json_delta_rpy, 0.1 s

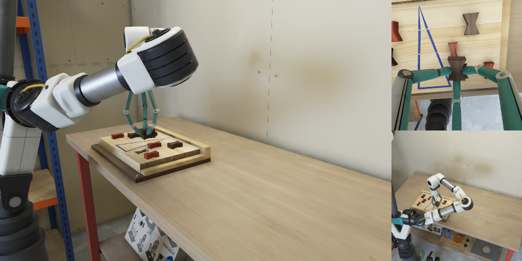R 375 -225 962, 2 0 -100, -70 -71 -1, 18, tips 0 -16 198, 13 8 199, -12 7 199. Base. Camera -183 -1017 1215, 69 68 -26, 70 -71 -2

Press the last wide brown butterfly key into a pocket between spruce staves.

{"arm": {"position": {"x": -3.0, "y": -1.1, "z": -8.1}, "rotation": {"roll": 0.0, "pitch": -0.1, "yaw": 0.4}, "grip": 0.02}}
